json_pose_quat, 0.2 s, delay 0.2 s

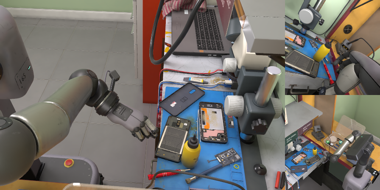R 455 -105 92, 35 3 -93, 81 -51 29, 28, tips 13 11 92, 13 66 91, 5 37 62, -8 33 55. Camera 487 -531 654, -6 71 -70, 100 9 0
{"arm": {"position": [0.455, -0.105, 0.092], "rotation": [0.077, 0.852, 0.491, 0.164], "gripper": 0.028, "thumb": [0.013, 0.011, 0.092], "index": [0.013, 0.066, 0.091], "middle": [0.005, 0.037, 0.062], "ring": [-0.008, 0.033, 0.055]}}

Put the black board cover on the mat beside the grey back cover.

{"arm": {"position": [0.464, -0.080, 0.090], "rotation": [0.129, 0.753, 0.632, 0.134], "gripper": 0.027, "thumb": [0.013, 0.012, 0.090]}}
